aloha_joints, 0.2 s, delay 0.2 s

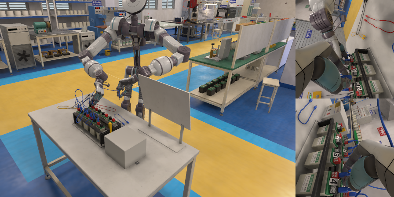R joints 63 23 -75 82 7 -48 18, 852 8 169, 58 -32 -75, 64 75 17, 0, tips 14 48 152, 25 76 156, 9 56 79. L joints 73 53 -79 87 121 -33 -110, 783 210 250, 68 -19 -71, 20 98 -8, 0, tips 22 -44 153, 25 -71 155, 9 -56 78. Torso joints 568. Base. Camera 2051 877 920, -85 -29 -44, -34 94 3
[1.267, 0.933, -1.387, 1.522, 2.113, -0.579, -1.917, 0.00, 0.022, -0.044, 0.153, 0.025, -0.071, 0.155, 0.009, -0.056, 0.078, 1.102, 0.399, -1.307, 1.423, 0.121, -0.834, 0.315, 0.00, 0.014, 0.048, 0.152, 0.025, 0.076, 0.156, 0.009, 0.056, 0.079, 0.568, 0.000, 0.000, 0.000]

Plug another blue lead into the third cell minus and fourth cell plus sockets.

[1.264, 0.931, -1.387, 1.520, 2.114, -0.580, -1.919, 0.00, 0.024, -0.056, 0.149, 0.026, -0.060, 0.151, 0.009, -0.056, 0.078, 1.101, 0.398, -1.308, 1.421, 0.123, -0.834, 0.315, 0.08, 0.018, 0.038, 0.153, 0.024, 0.083, 0.155, 0.009, 0.056, 0.085, 0.569, 0.000, 0.000, 0.000]
